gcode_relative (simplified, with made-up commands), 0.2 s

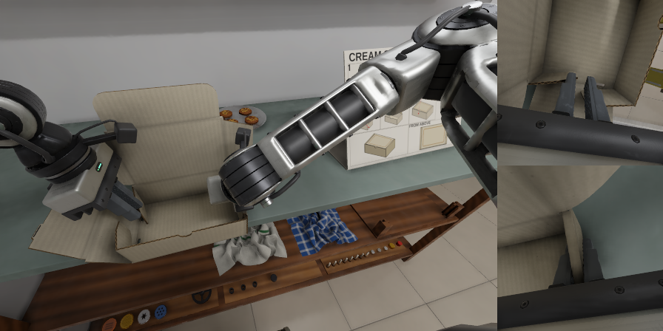R 408 -56 27, 60 2 -80, 3 -100 0, 10. L 373 141 69, 3 -26 -97, -100 -3 -2, 13. Base. Camera 118 -20 365, 73 -17 -66, -23 -97 0

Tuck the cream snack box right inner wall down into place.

T1 G91 G1 X-0.1 Y0.5 Z-8.8 A0.0 B0.2 C0.0 S20.3
T2 G91 G1 X0.0 Y0.0 Z0.0 A0.0 B0.0 C0.0 S12.8
